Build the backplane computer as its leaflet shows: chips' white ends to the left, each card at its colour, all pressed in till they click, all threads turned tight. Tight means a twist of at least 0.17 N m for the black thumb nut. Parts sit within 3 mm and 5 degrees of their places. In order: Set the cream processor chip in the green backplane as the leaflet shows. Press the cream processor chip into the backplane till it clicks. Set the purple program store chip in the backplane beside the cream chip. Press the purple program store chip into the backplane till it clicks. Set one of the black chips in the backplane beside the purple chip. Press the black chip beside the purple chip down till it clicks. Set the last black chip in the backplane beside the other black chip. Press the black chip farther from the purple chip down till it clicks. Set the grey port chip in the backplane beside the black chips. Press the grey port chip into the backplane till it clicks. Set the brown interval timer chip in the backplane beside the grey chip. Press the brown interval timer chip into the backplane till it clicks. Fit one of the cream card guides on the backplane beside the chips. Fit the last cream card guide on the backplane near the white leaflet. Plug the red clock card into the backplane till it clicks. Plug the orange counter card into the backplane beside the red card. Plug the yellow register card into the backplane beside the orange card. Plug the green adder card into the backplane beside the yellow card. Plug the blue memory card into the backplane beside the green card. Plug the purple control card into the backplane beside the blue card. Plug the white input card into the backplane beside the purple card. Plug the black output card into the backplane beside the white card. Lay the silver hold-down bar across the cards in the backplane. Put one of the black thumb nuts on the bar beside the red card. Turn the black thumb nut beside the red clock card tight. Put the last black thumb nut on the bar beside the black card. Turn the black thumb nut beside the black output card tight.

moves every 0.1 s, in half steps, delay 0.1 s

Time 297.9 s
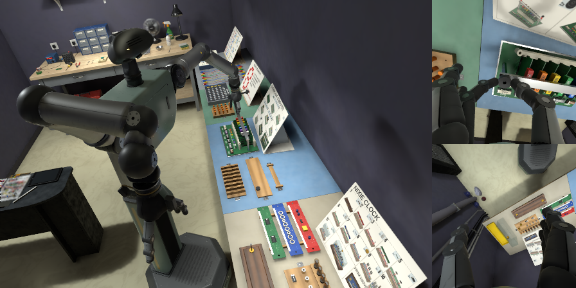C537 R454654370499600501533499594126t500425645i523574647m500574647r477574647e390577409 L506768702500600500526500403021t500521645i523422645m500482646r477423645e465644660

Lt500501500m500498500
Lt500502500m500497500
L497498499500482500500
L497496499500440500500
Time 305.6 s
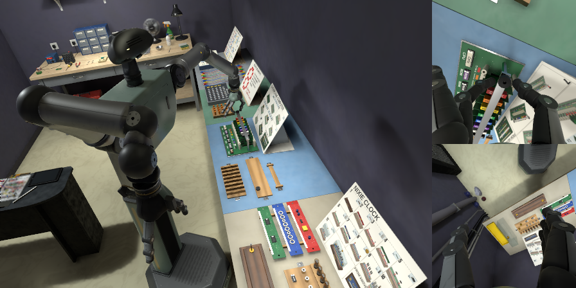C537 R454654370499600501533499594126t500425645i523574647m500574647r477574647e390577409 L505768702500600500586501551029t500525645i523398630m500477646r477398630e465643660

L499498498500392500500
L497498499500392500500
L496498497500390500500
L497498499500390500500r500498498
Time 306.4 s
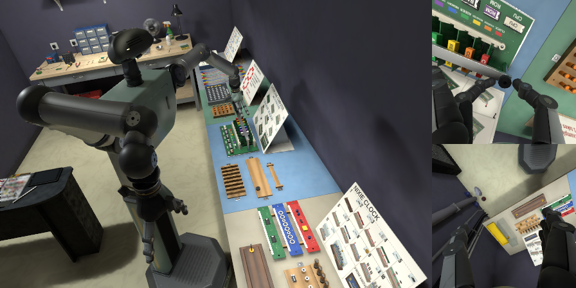C537 R454654370499600501533499594126t500425645i523574647m500574647r477574647e390577409 L506768702500600500444500583030t500525645i523397629m500477646r477399631e465644660

L497498499500392500500
L497496499500392500500
L497496499500392500500
L496498500500392500500
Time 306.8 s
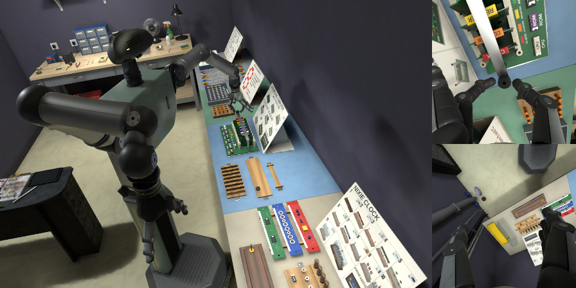C537 R454654370499600501533499594126t500425645i523574647m500574647r477574647e390577409 L506768702500600500402500517030t500525645i523397629m500477646r477399631e465644660

L496498502500392500500
L497498499499392498500
L497498499499400498500
L497498499500440500500
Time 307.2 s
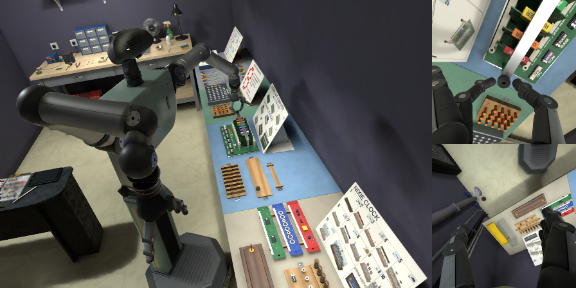C537 R454654370499600501533499594126t500425645i523574647m500574647r477574647e390577409 L506768702500600500419500441030t500525645i523398629m500477646r477399631e464644660

hold
L497498499500498500500
hold
hold
Lm500499500r500498498
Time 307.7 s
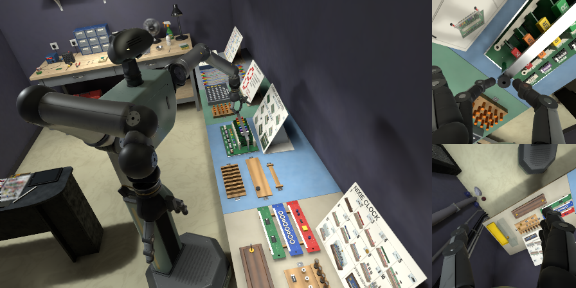C537 R454654370499600501533499594126t500425645i523574647m500574647r477574647e390577409 L506768702500600500430500428030t500525645i523398629m500477646r477399631e464644660

Lt500496500m500503500
L500498500t500493500m500506500
Lt500495500m500510500
Lt500498500m500504500
L497498499m500501500
L497500499500508500500t500490497i500502501m500511496r500499499
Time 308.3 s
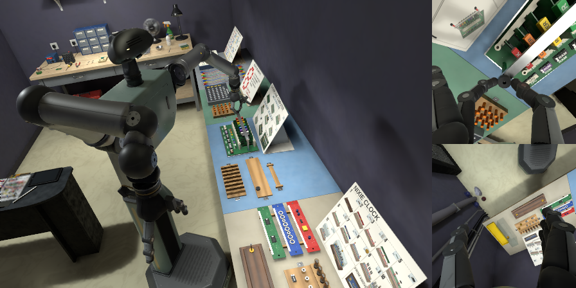C537 R454654370499600501533499594126t500425645i523574647m500574647r477574647e390577409 L506768702500600500430500428022t500521645i523398629m500482647r477400631e465645660

L497498499500544500500t500483493i500504504m500523489r500502502
L497498499500584500500t500478490i500506505m500530484r500505504
L499498498500602500500t500479491i500506505m500529485r500507505
L499496498501608497500t500479491i500506505m500529485r500507505
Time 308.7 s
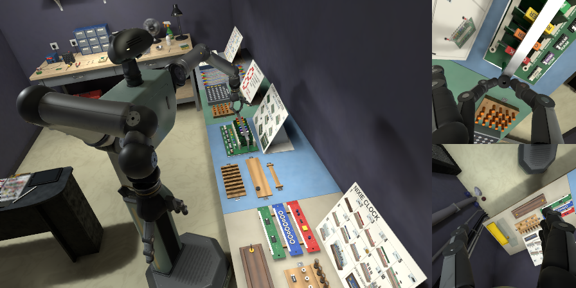C537 R454654370499600501533499594126t500425645i523574647m500574647r477574647e390577409 L506768702499600500411499454018t500519644i523401632m500483646r477402633e465645660

L498496496501606497500i500506505m500529486r500507505
L498496496502608499500i500507505r500507504
L499496498500606500500r500507504
L497496499500610500500
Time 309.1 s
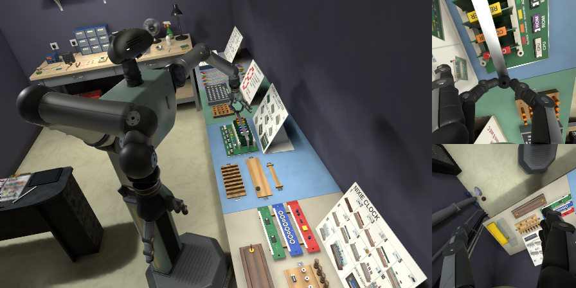C537 R454653370499600501533499594126t500425645i523574647m500574647r477574647e390577409 L506768702500600500405500531017t500519644i523408638m500484645r477411639e465644660

L496496497502608499500i500503502r500506503
L496496497502608499500
L496496497500608500500i500502501r500506503
L496496497500606500500
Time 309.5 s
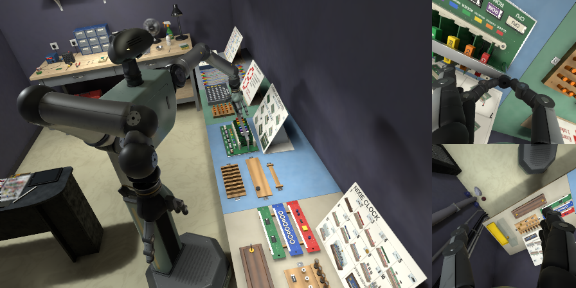C537 R454654370499600501533499594126t500425645i523574647m500574647r477574647e390577409 L506768702500600500457500590017t500519644i523412641m500484646r477418643e465644660

L496496497502606499500
L496496497502608499500i500502501r500502501
L497496499500610500500i500503502
L497496499500608500500
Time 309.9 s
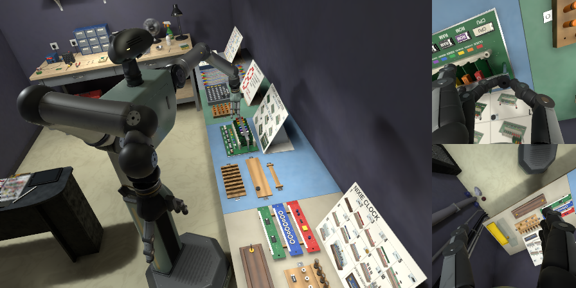C537 R454653370499600501533500594126t500425645i523574647m500574647r477574647e390577409 L506768702500600500534500594017t500519644i523414641m500484646r477421645e465643660

L497496499502606499500
L496496500502608499500
L496496500502606499500i500499499
L496496500500600500500
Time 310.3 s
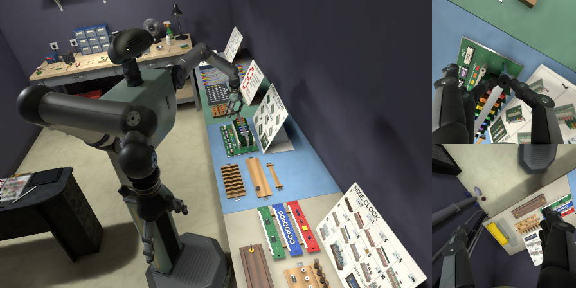C537 R454654370499600501533499594126t500425645i523574647m500574647r477574647e390577409 L506768702500600500592501540017t500519644i523416643m500484646r477422645e465644660

L497496499500564500500
L497496499499524498500i500502501
hold
hold
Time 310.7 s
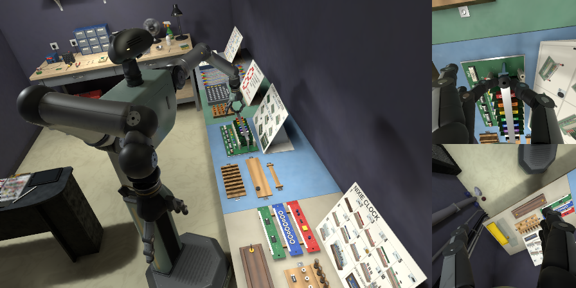C537 R454654370499600501533499594126t500425645i523574647m500574647r477574647e390577409 L506768702500600499600500493017t500519644i523416642m500484646r477422645e466644660

hold
hold
L496494500
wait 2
L496496500502522499500t500477490i500501500m500533482
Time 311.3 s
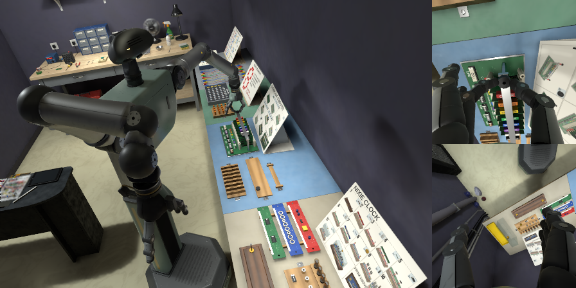C537 R454654370499600501533499594126t500425645i523574647m500574647r477574647e390577409 L506768702500600499600500493017t500519644i523418644m500484646r477422645e465643660

L496496500502544499500t500473487m500538478
L496496500500552500500t500473486i500501500m500538477
L497496499500554500500t500472486i500503501
L497496499502554499500
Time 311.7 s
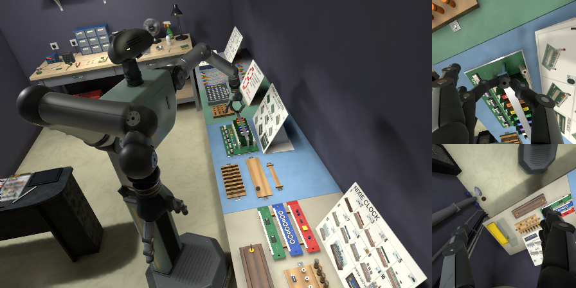C537 R454654370499600501533499594126t500425645i523574647m500574647r477574647e390577409 L506768702500600499593500463017t500519644i523419644m500484645r477422645e466644660

L497496499502554499500
L496496500500554500500
L496496500500550500500
L496496500500530500500
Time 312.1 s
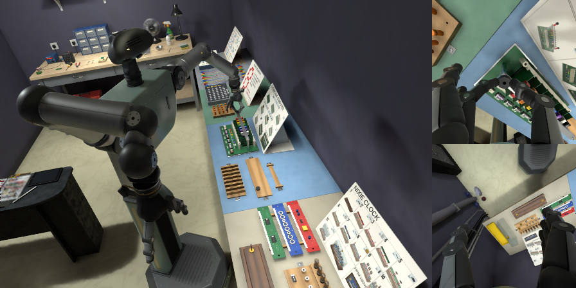C537 R454654370499600501533499594126t500425645i523574647m500574647r477574647e390577409 L506768702499600500571500430017t500519644i523421645m500485645r477422645e466643660

hold
hold
L496496500499522498500
L496496500499544498500
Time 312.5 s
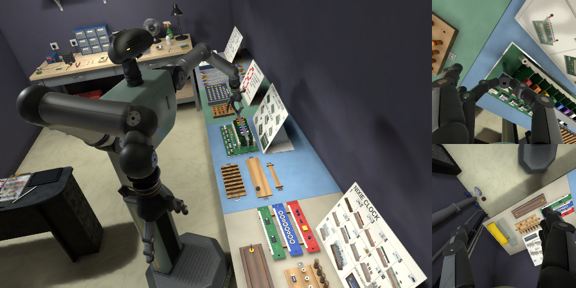C537 R454654370499600501533499594126t500425645i523574647m500574647r477574647e390577409 L506768702500600500563500423017t500519644i523422645m500484645r477422645e466644659

L497496499502554499500
L498494501502550499500
L498494501500532500500
hold
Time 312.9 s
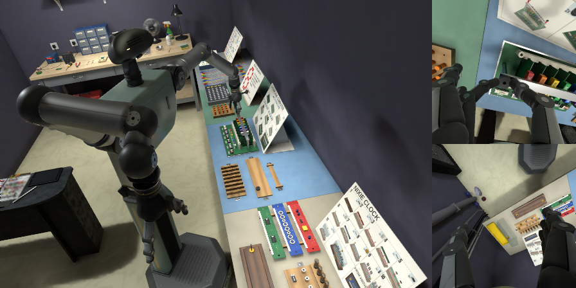C537 R454654370499600501533499594126t500425645i523574647m500574647r477574647e390577409 L506768702500600500532500405016t500519644i523422645m500485645r477422645e466643659

L496496500
hold
hold
L496496500500516500500
L496496500500530500500
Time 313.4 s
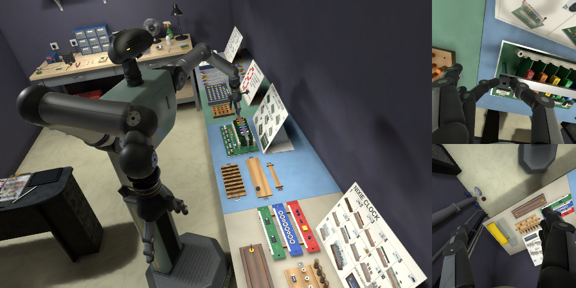C537 R454654370499600501533499594126t500425645i523574647m500574647r477574647e390577409 L506768702500600500530500405016t500519644i523422645m500485645r477422645e466644659

L496496500502522499500
hold
L497496499500502500500
hold
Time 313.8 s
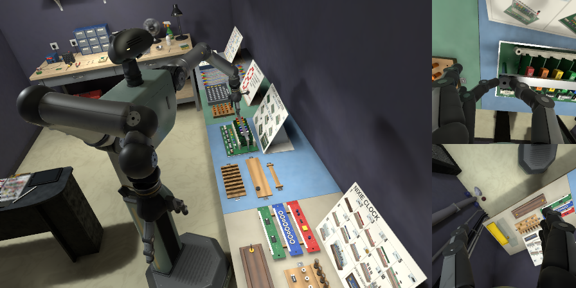C537 R454654370499600501533499594126t500425645i523574647m500574647r477574647e390577409 L506768702500600500517500401016t500519644i523422645m500485645r477422645e466643659

hold
L496494500t500479490m500530484
L496492500t500492497m500511496
Lt500501500m500500501
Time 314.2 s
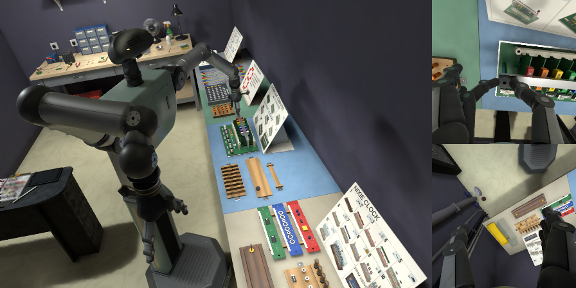C537 R454654370499600501533499594126t500425645i523574647m500574647r477574647e390577409 L506768702499600500516500401017t500519644i523422645m500485645r477422645e466643659

L497492499m500499500
L497492499
L497492499t500500499m500499499
Lt500502500m500497500
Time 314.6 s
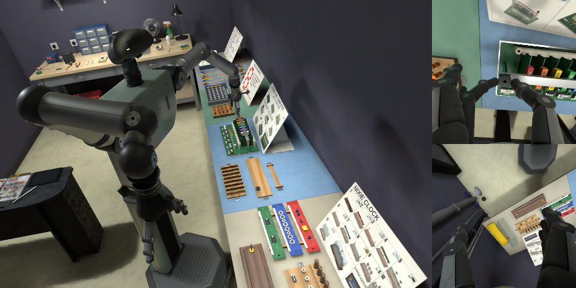C537 R454654370499600501533499594126t500425645i523574647m500574647r477574647e390577409 L506767703499600500516500401020t500521645i523422645m500483646r477422645e466642659

Lt500504500
Lt500503500i500498499m500497500r500498499
Li500488494m500497500r500487493
Lt500501500i500483491m500497500r500482489
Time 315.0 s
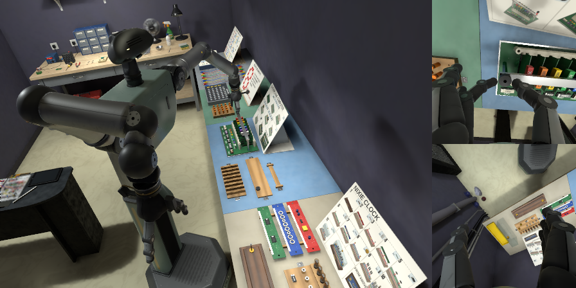C537 R454654370499600501533499594126t500425645i523574647m500574647r477574647e390577409 L506767703499600500516500401026t500524645i523421644m500480646r477421645e466642659

Lt500501500i500484490r500482488
Li500489492m500498501r500487491
L496498497i500492493r500492493
Li500494495r500495496
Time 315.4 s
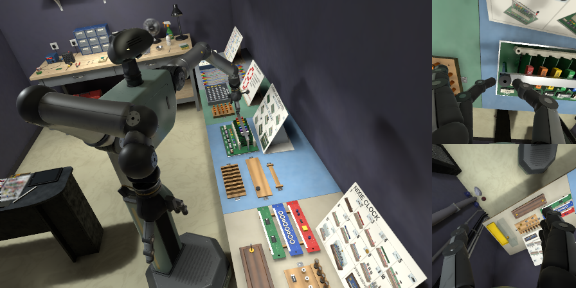C537 R454654370499600501533499594126t500425645i523574647m500574647r477574647e390577409 L506767702499600500516500401029t500524644i523403634m500477646r477401632e466642659

L497498499i500496496
Li500497498
hold
L497500499499480498500
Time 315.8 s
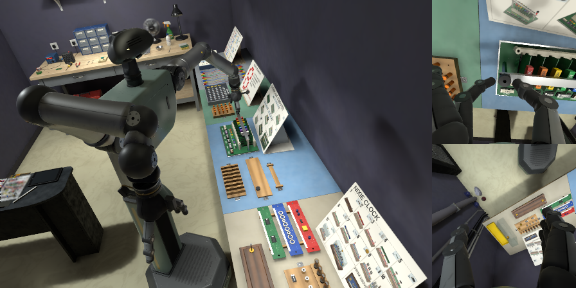C537 R454654370499600501533499594126t500425645i523574647m500574647r477574647e390577409 L506767702499600500516500401030t500525645i523398629m500477647r477398629e466642659

L497502499499446498500
L496502497500422500500
L498500496500416500500
L496500497500414500500
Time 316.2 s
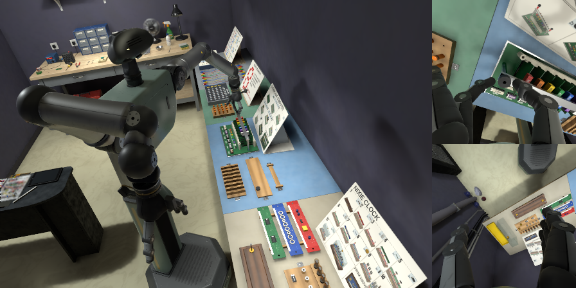C537 R454654370499600501533499594126t500425645i523574647m500574647r477574647e390577409 L506768702500600500555500416030t500525645i523397629m500477647r477398629e466643659

L497498499500414500500
L497498499500434500500
L497498499500466500500
hold
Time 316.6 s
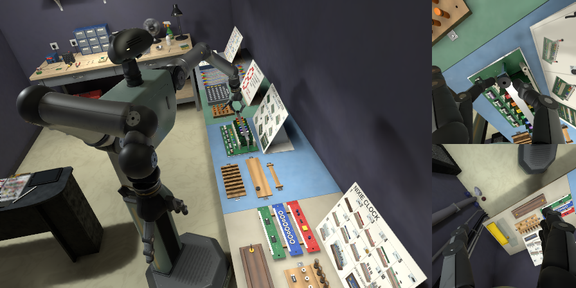C537 R454654370499600501533499594126t500425645i523574647m500574647r477574647e390577409 L506768702500600500590500456030t500525645i523397629m500477647r477398629e466643660

hold
Lt500499501m500502500
L496500497t500496501m500506500
Lt500492501
Lt500495500m500506500
Lt500494500m500506500
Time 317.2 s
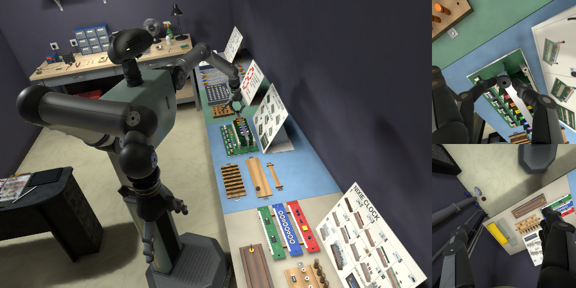C537 R454654370499600501533499594126t500425645i523574647m500574647r477574647e390577409 L505768702500600500590500457024t500522645i523397629m500481647r477398629e466643660

L496496500500502500500t500494498m500509497
L496498500500518500500t500483493i500503503m500524489r500504503
L497498499500532500500t500473486i500506505m500537477r500506505
L497496499500526500500t500470484i500506505m500540475r500506505
